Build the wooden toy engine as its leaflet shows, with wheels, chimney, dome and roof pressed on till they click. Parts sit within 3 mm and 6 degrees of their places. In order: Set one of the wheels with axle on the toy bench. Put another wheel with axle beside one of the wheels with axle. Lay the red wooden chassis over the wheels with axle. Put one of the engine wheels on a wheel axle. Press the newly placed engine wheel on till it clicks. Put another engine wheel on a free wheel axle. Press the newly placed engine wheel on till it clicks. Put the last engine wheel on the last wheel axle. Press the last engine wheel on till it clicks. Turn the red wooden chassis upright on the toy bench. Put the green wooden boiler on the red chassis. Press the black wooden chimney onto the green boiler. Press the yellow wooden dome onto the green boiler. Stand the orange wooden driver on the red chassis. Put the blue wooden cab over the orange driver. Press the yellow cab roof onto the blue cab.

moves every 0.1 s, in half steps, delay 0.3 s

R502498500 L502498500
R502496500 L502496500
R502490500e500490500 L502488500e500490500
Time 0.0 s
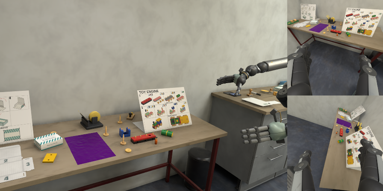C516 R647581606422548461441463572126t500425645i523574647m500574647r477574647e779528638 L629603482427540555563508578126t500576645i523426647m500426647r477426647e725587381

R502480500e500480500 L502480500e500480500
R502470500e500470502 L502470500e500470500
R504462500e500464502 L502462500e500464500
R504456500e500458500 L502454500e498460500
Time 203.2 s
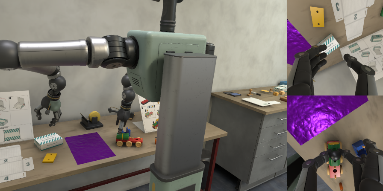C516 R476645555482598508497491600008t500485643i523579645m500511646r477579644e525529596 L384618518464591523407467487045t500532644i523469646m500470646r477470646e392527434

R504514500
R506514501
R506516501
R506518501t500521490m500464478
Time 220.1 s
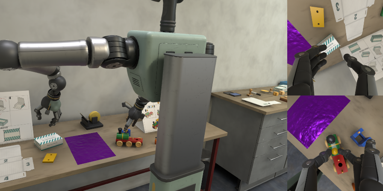C516 R486639555459591509524501597013t500483645i523587642m500514646r477579645e551538607 L384619518464591523407467487045t500532644i523469646m500470646r477470646e392527434

R504504498
R504506498
R502508500
R502508500
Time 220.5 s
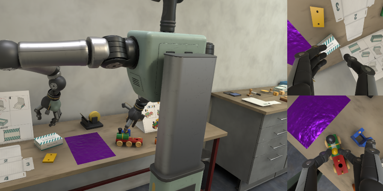C516 R485640555459591509524501597013t500483645i523587642m500514646r477579645e551539607 L384619518464591523407467487045t500532644i523469646m500470646r477470646e392527434

R502506498
R502504498
R502502498
R502502500
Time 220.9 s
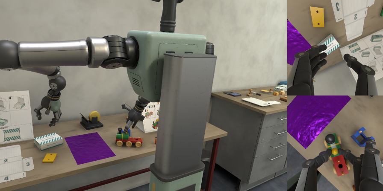C516 R486642555459591509524501597013t500483645i523587642m500514646r477579645e551540606 L384619518464591523407467487045t500532644i523469646m500470646r477470646e392527434

R502502500
R504502500
hold
hold
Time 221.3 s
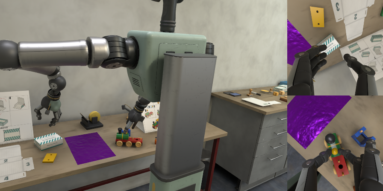C516 R485643555459591509524501597013t500483645i523587642m500514646r477579645e551541606 L384619518464591523407467487045t500532644i523469646m500470646r477470646e392527434

hold
Rt500515494i500503498m500479490r500501499
Rt500522490m500468483
R502500498t500523489m500467481
R502502498r500499500
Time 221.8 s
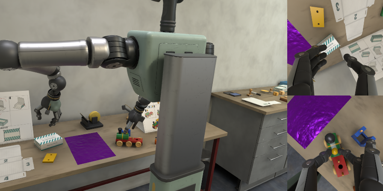C516 R486643555459591509524501597013t500483645i523587641m500514646r477579645e551541606 L384619518464591523407467487045t500532644i523469646m500470646r477470646e392527434

R502504498i500501499
R502504500
R502506500
R502508500
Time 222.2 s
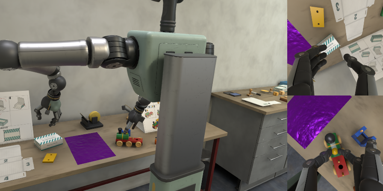C516 R486644555459591509524501597011t500484644i523588641m500513646r477579644e551541606 L384619518464591523407467487045t500532644i523469646m500470646r477470646e392527434

R504510500
R504512500
R504514500
R502514500
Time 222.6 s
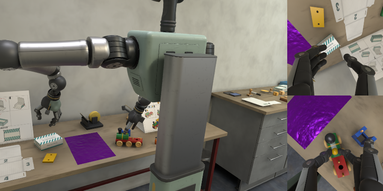C516 R485644555459591509524501597011t500485644i523584643m500513646r477578645e551541606 L384618518464591523407466487045t500532644i523469646m500470646r477470646e392527434

R504516500
R504518500
R502500500500500500500
hold
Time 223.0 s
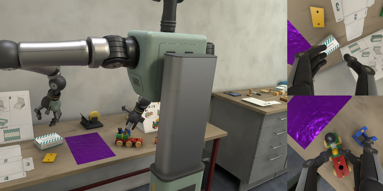C516 R485645555458590510524501597011t500485644i523584643m500514646r477578645e551542606 L384618518464591523407466487045t500532644i523469646m500470646r477470646e392527434

hold
hold
hold
hold
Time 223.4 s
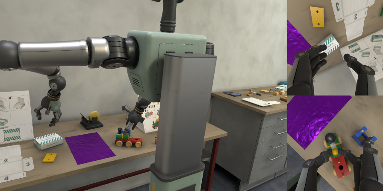C516 R485644555458590509524501597011t500485644i523584643m500514646r477578645e552542606 L384619518464591523407467487045t500532644i523469646m500470646r477470646e392527434

R502498500
hold
hold
R502500498
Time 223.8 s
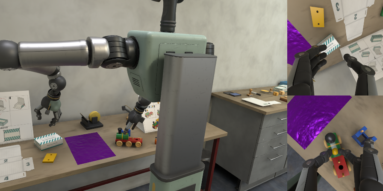C516 R485644555458590510524501597011t500485644i523584643m500514646r477578645e551542606 L384618518464591523407467487045t500532644i523469646m500470646r477470646e392527434

Rt500519491m500470484
Rt500509496i500502499m500485494
Rt500499500i500501500m500499500
Rm500501500
